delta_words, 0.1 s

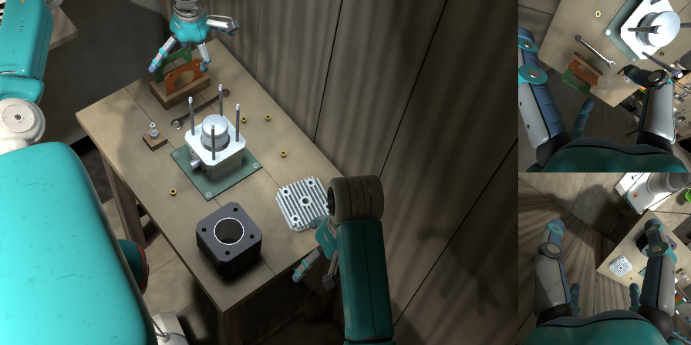R 170 1081 463, 0 100 0, -46 0 89, 126, tips 0 -73 123, 72 0 123, 0 72 123, -72 0 123. L -97 1155 962, 1 100 -1, 55 -1 -84, 63, tips 0 43 124, 96 0 108, 0 -33 124, -96 0 108. Base. Camera 1399, 3 86 50, 100 -4 0

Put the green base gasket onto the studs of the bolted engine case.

R right 0m500500500 L left 19 down 36 away 35 ccw 2 close 21t500489500i500500501m500513500r500500501 B500500500
